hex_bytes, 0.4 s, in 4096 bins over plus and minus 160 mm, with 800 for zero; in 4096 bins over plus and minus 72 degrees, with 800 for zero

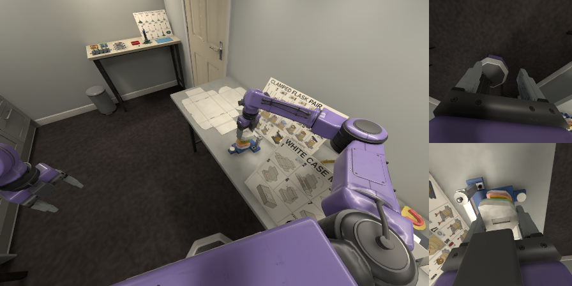R 156 549 490, 0 100 0, -86 0 -51, 64. L -481 466 151, 0 100 0, 43 0 90, 73. Base. Head -16 52. Camera 676, 0 79 62, 100 0 0

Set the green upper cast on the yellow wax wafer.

8058058167FE8077F65E580080080080080080039B800800800800800
